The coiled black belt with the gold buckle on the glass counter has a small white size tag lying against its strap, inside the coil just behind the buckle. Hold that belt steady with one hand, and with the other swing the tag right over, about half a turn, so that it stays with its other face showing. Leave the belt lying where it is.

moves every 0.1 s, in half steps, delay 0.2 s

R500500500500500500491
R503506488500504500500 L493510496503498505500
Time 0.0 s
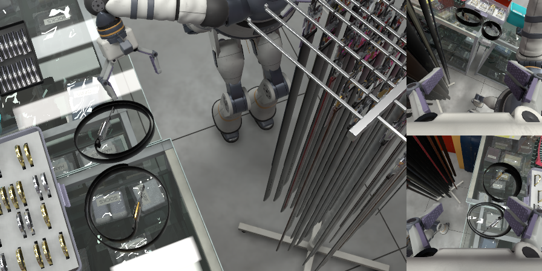C566 R452824433531580448416497446120e500795468 L559832475431558456434477572120e656828522

R511518468502510501475 L484526490508494510494
R518534441502516501500 L470546480514490518500
R524546418504524499471 L458564470520488526490
R528552406504528499500 L447574465523486531500
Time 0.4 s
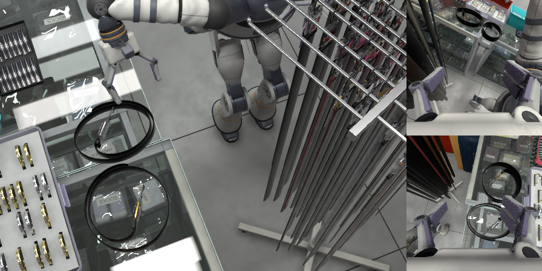C566 R453826429529580447414497449097e501796466 L557834474430556456434472570114e656829521

R530558403504530499477 L444576462524484533489
R530558405502530501500 L444572460524484533500
R530560405502530501487 L445572458524484535490e478546442
R530562405502530501500e530538479 L444568456524484535500e474562435
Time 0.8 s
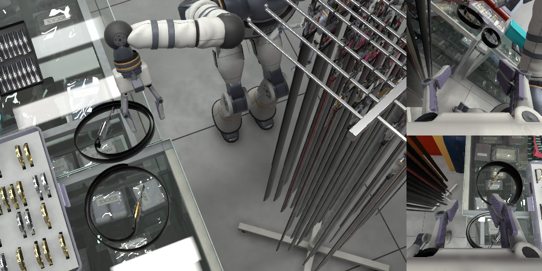C566 R459836412520582446407499464061e510804459 L548848467424548456435450558095e654833515

R530564405504530501500e538566467 L442566453524484535489e465582429
R529566406502530501500 L439562450524484533500e457600428
R528570410502530501500 L440560446524482533490
R527568414502528501500 L439556442524482533500
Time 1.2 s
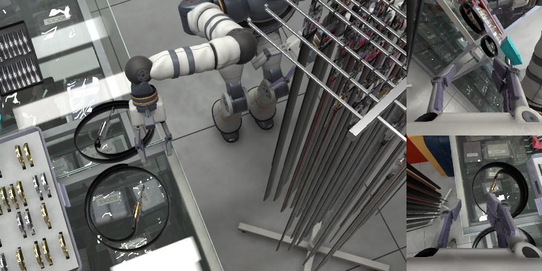C566 R464847394509583446401500483054e518814454 L537860458419538455444429542075e650843503

R524562426502526501500 L438550440524482535490
R519552439502522501500 L437546435524482533500
R514542454500516500500 L438542431524482533497
R510528472500510500500 L436536429522482533500
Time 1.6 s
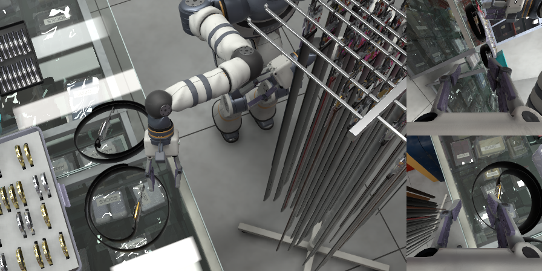C566 R469859381501585447400500499054e522827448 L527870449417529453455415527057e639864492

L437534427524482535500
L440526430522482533500
R500498500498500499500 L447520436521484529500
L457512445517486523500
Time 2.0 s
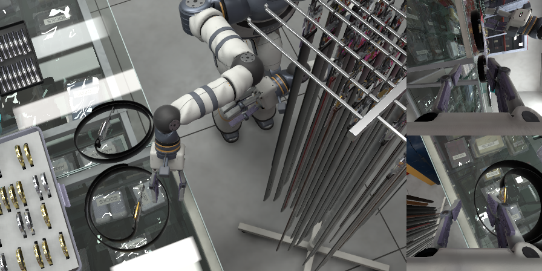C566 R471865374496585448400500507054e523832447 L513877434417517447476403506054e624882487

L468508456512490518500
L481504470507492512500
hold
hold
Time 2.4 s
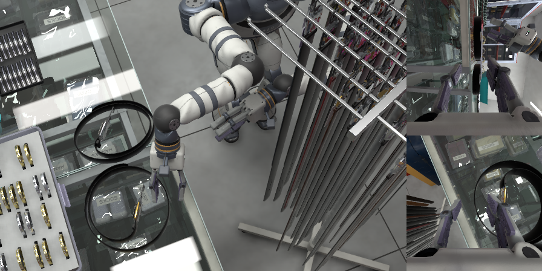C566 R471865374497585447400500507054e523832447 L506879424419511443489401495054e611891486

L500500500
hold
R499504498500500500497
R498512491
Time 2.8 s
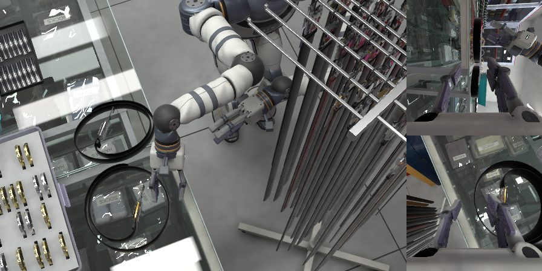C566 R471865374497585447400500507054e523831447 L505880423420511441491401494054e609892487

R498524485500500500496
R498534483
R498540483500500500497
R500542485
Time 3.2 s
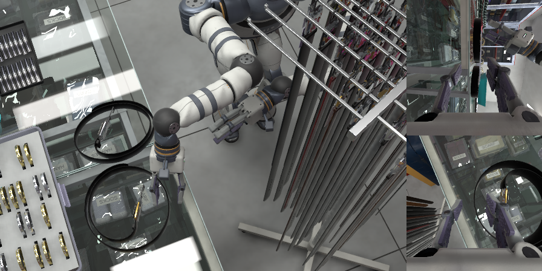C566 R471867372497585447400500506050e523832446 L505880423420511441491401494054e609893487

R499542487
R500536492
R499526496
R500516500
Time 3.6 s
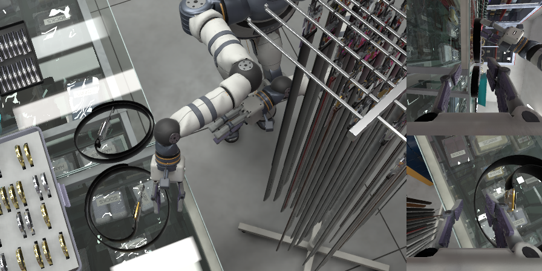C566 R471875370497585447400500507047e522836445 L505880423420511441491401494054e609893487

hold
hold
R500500500500500500460
R500500500500500500460
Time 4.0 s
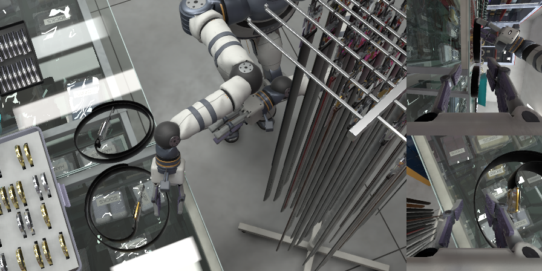C566 R471878369497585447400500507047e523838444 L505880423420511441491401494054e609893487

R500500500500500500460
R500500500500500500460
R500500500500500500470
hold
hold
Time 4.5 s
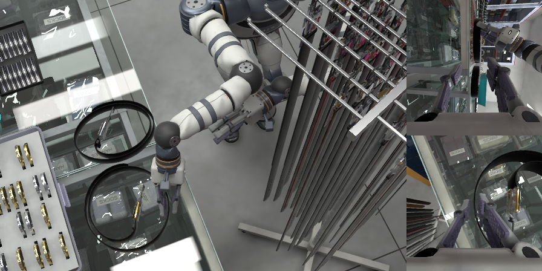C566 R471878369497585447400500507006e523838444 L505880423420511441491401494054e609893487

hold
hold
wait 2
Re498474506 Le502500501
Re492448512
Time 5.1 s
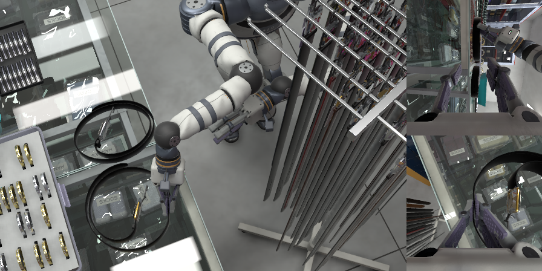C566 R471878369497585447400500507003e523838444 L505880423420511441491401494054e609893487

Re488430520
Re482430520
Re478432521
R505498503e479438523
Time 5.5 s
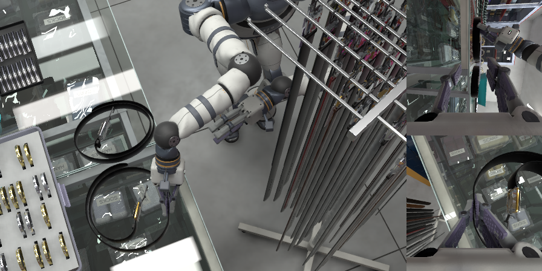C566 R471878369497585447400500507003e521831446 L505880423420511441491401494054e609893487

R515498512e495452526
R529496522e519472528
R541496534e539482533
R547500540
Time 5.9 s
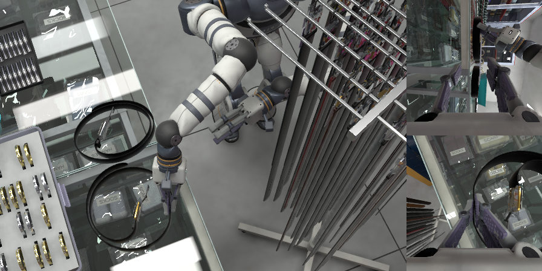C566 R472878371497585447400500507003e518819450 L505880423420511441491401494054e609893487

R549500542
R551500543
R551500541e542488543
R547500540e524470548
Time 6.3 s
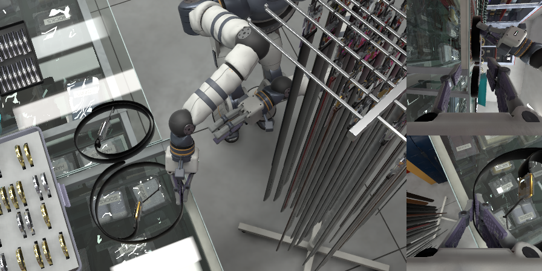C566 R481878378496584447400500507003e526816457 L505880423420511441491401494054e609893487

R541500534e506456547
R529500524502500501532e496460536
R517498513e495476519
hold
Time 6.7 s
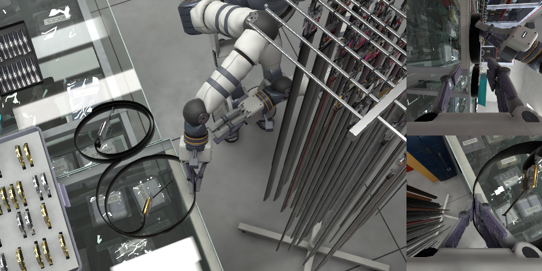C566 R489878385496584447400500507003e531812466 L505880423420511441491401494054e609893487

hold
hold
hold
hold
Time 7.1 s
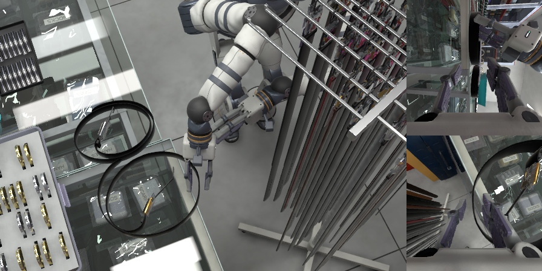C566 R490878386496585447400499507038e531809468 L505880423420511441491401494054e609893487

hold
R498488499
R498474499499500498500
R498458499
R496450499498502499507
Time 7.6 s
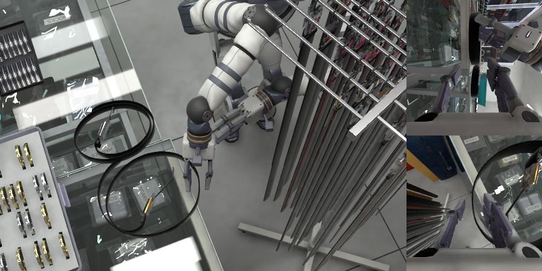C566 R490877386496585447400500507038e531809468 L505880423420511441491401494054e609893487

R478448490500506500500
R458450478498510499516
R435462466498516499500
R420472458496518501500
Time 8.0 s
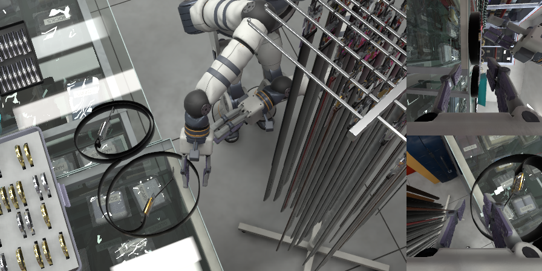C566 R488867385496584447400500509038e530807470 L505880423420510441491401494054e609892487

R415484454496520501500
R411494453495520503500
R411504453495520503500
R413510456495518503500e442520455
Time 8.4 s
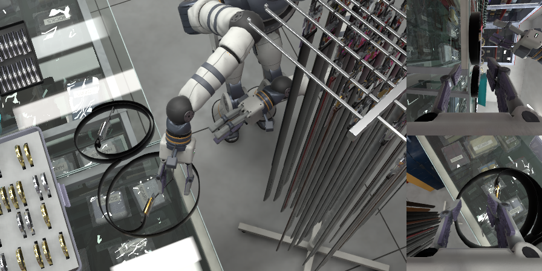C566 R473862377489584446402501520054e522807463 L505880423420511441491401494054e609893487

R424512461494516500500
R438512469494514500500
R463506482
R486504492498504501500
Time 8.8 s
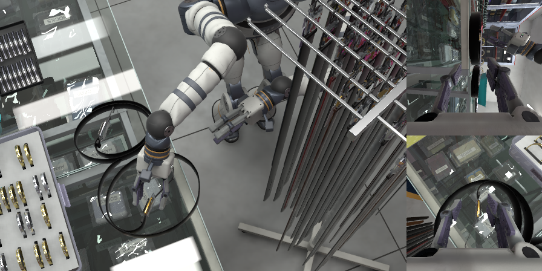C566 R458864369483583446405501531054e511811453 L505880423420511441491401494054e609893487

hold
hold
hold
hold
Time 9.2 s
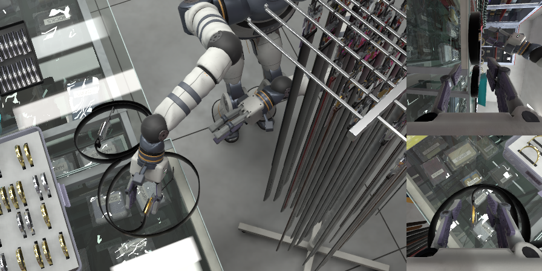C566 R455865368481582446406501534054e508813451 L505880423420511441491401494054e609893487

R500500500 L492504485
L482506468
L468510450
L460512440500498500500
L453512436
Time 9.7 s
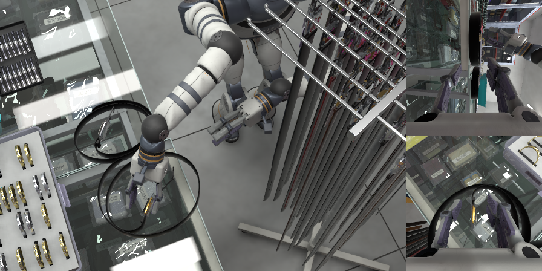C566 R455865368481582446406500534054e508813451 L503880420420511441491401494054e607892485

L448510438502498501500
L450506447
L458504457500498500503
L469502471
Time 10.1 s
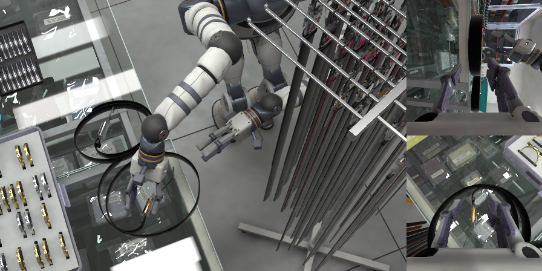C566 R455865367481582446406500534054e509813451 L495882409420510441492401494054e597885481

L477502479
hold
L495498495
hold
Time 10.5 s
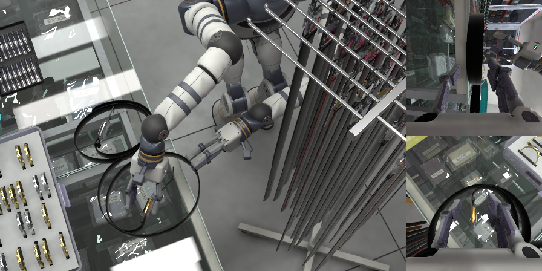C566 R455865367481582446406501534054e509813451 L488883403420510441492401494057e588878478

L500500500500500500469
hold
L500500500
hold
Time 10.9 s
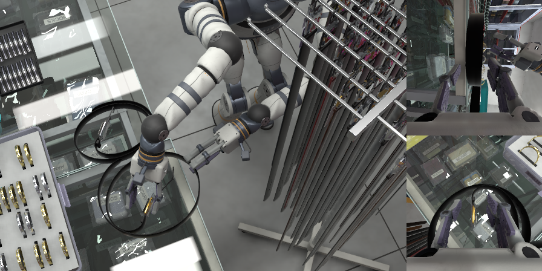C566 R455865367481582446406501534054e508813451 L488883402420510441492401494057e587878478

hold
hold
hold
hold
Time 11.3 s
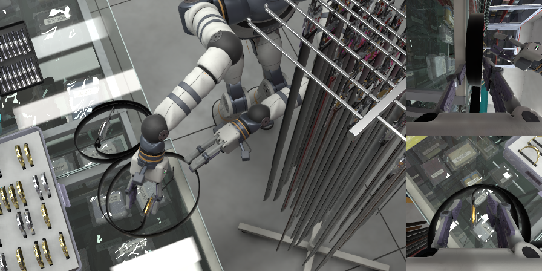C566 R455865367481582446406501534054e508813451 L488883402420510441492401494032e587878478

L500500500500500500491
hold
hold
R503510497500500500484
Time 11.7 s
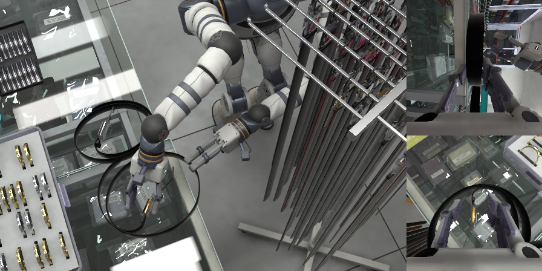C566 R455865367481582446406501534054e508813451 L488883402420510441492401494032e587878478

R506520493
R509526490502502501500
R509526490
R508522492
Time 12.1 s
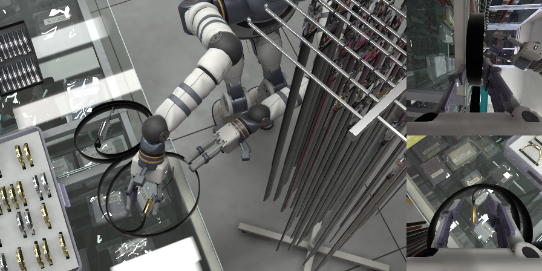C566 R456866367481582446406501534054e509813451 L488883402420510441492401494032e587877478

R506518493
R507512496
R507508496
R509506496
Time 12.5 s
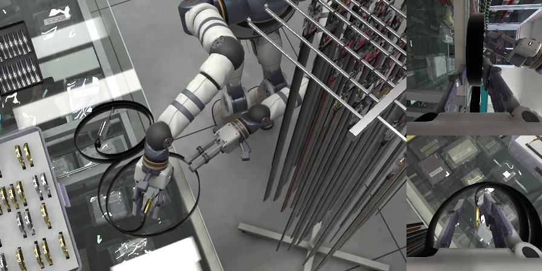C566 R457871365480582446406500535038e510816449 L488883402420510441492401494032e587878478

R507506498
R505508497
R502512499
hold
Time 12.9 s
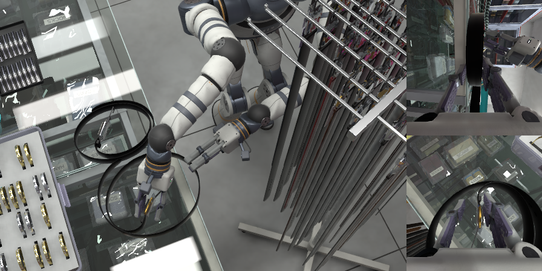C566 R458872365480582446406500535038e511817449 L488883402420510441492401494032e587877478

R500506500
hold
hold
R498504501
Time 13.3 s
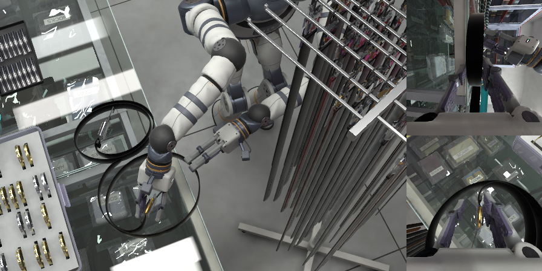C566 R459873364480582446406500535038e511817449 L488883402420510441492401494032e587877478

R493504504
R488504507
R483504510
R482504514
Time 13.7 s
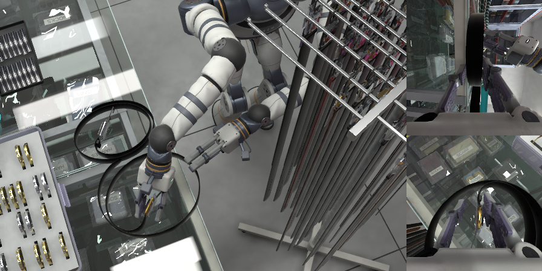C566 R458873365480582446406500535038e511817449 L488883402420510441492401494032e587878478

R481504516
R483504518
R485502519
R481496518
